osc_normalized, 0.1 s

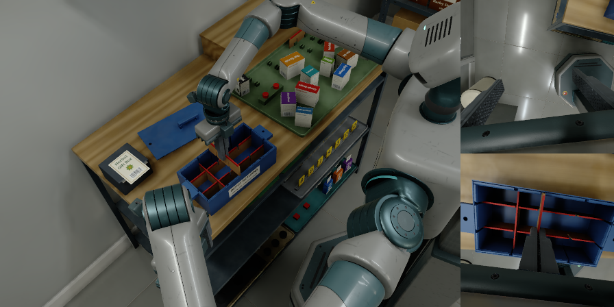R 546 58 118, 0 0 -100, -34 -94 0, 2. L 391 449 271, 0 0 -100, 9 -100 0, 128. Base. Camera 116 669 1087, 34 -51 -79, -88 -47 -8

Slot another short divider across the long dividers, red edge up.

[-0.001, 0.000, -0.077, 0.000, 0.000, 0.000, 1.00, 0.000, 0.000, 0.000, 0.000, 0.000, 0.000, -1.00, 0.000, 0.000, 0.000]
